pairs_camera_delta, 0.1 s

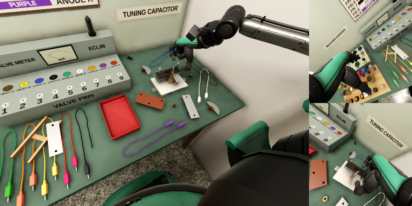R 92 -153 515, -17 62 77, -52 -72 46, 30, tips 16 15 111, 16 75 107, 6 44 74, -10 40 66, -21 39 59. L -466 111 113, -7 58 81, 46 74 -49, 96, tips 15 12 123, 21 -106 124, 4 -106 125, -13 -107 122, -28 -104 102. Base. Head -28 47. Camera 1260, 7 -58 -81

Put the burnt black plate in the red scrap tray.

R: position x=-34 y=-7 z=+35 rotation rx=-0.8 ry=+1.2 rz=+3.4 grip=-2 thumb thumb_x=+0 thumb_y=+3 thumb_z=-3 index index_x=+0 index_y=-3 index_z=-1 middle middle_x=+0 middle_y=+0 middle_z=-1 ring ring_x=+0 ring_y=+0 ring_z=-1 little little_x=+0 little_y=+0 little_z=-1 | L: position x=+0 y=+0 z=+0 | base forward=+0 left=+0 turn_left=+0.0
